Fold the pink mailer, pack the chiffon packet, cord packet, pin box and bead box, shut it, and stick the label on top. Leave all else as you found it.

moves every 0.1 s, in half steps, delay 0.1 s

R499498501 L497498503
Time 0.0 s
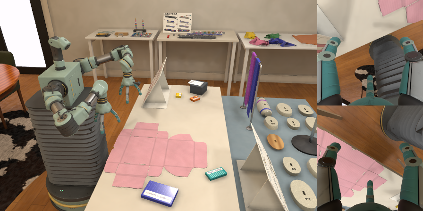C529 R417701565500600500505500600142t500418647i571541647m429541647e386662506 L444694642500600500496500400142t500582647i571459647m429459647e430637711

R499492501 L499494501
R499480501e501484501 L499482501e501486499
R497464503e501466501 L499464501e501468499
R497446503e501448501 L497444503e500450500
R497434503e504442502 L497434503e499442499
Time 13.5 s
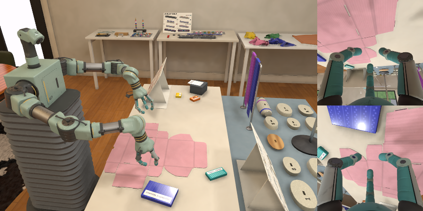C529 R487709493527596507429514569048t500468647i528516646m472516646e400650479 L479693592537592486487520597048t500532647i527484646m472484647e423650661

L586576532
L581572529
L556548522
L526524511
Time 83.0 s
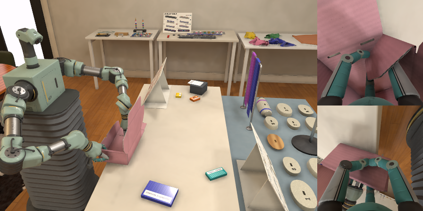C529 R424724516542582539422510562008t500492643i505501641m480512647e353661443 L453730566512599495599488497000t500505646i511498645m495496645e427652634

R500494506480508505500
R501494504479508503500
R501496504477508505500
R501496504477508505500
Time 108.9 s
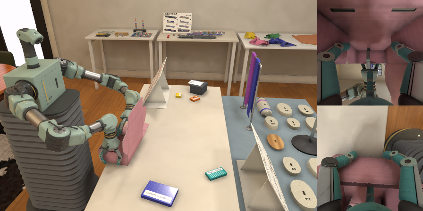C529 R433729518499600494422503562068t500457647i537521646m464521647e391655468 L444717561482567428592537511106t500562647i551469647m447469647e414676661

L536488635t500499500i500500499
L530486625500494506500t500491500i494505500m507505500
Rt500499500 L522490602499482514500t500488500i491507500m510506500
Rm483504502 L505496580499472523500t500490500i490507500m510506500
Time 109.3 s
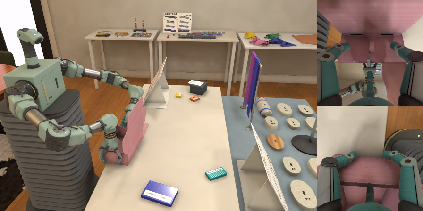C529 R433729519499600494422503562068t500457647i537521646m464521647e391655468 L449716581482566427592537512103t500559647i550469647m448470647e410672674

L491502568497464527500t500494500i491506500m510506500
L479502563497462530500t500496500i496503500m504502500
Rm483504502 L470506562497460530500t500496500i497503500m504502500
Rm482504502 L462506562497460530500t500496500m503502500
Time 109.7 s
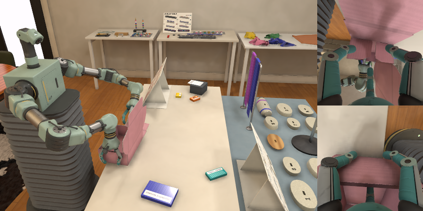C529 R432729518499600494422503562069t500457647i537521646m464521646e391655468 L449716594487563424582550527078t500548647i539477647m460477647e403673684

L457510563497460530500t500499500m502501500
L453510562497462530500t500493499i490506498m510506498
L450512561497462530500t500499500i499500500m501500500
Rm481504502 L452512560497462530500t500494499i494503499m507504499
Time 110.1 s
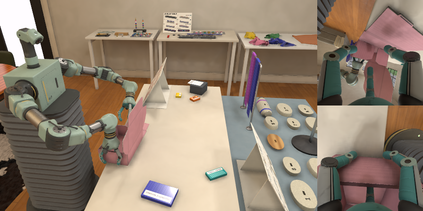C529 R432729518499600494422503562069t500457647i537521646m464521646e391655468 L442717605495560420564563544069t500544647i536480646m464479646e391673696

L453512559499460531500t500500501i503498501m498499501
Rt500501500m481505502 L456514556497462530500t500502500i504497500m496498500
L459516553496462531500
Rm480505502 L463522555494464532500i503498500
